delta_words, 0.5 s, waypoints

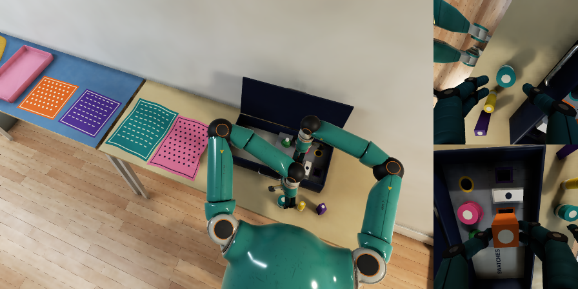R 303 1189 626, 0 100 1, -37 1 -93, 35, tips 0 -26 145, 12 26 146, -12 26 147. L 232 1232 454, 0 100 0, -14 0 99, 57, tips 0 37 146, 12 -37 147, -12 -36 147. Base. Camera 1329, -4 87 50, 100 4 0

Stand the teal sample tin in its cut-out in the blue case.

R left 3 down 15 away 1 tipaway 0 close 14t500510498i500493498m500492498 L right 1 down 9 away 1 open 1t500500500i500499500m500500500 B500500500
